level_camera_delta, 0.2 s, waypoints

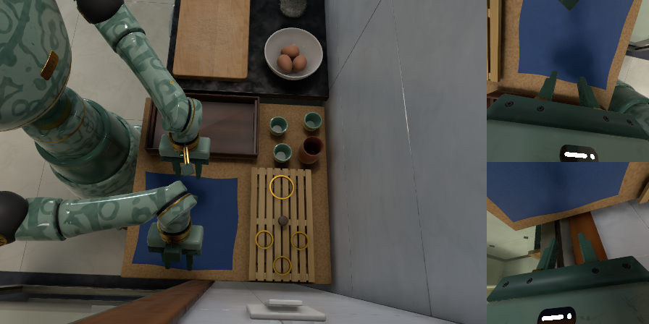R -115 815 9, -3 85 -52, 100 -1 -7, 40. L -104 820 229, -2 94 -33, -100 0 7, 40. Base. Camera 914, 4 95 30, 100 -4 0

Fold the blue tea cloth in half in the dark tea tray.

R500521501500500500500 L500521500 B500500500
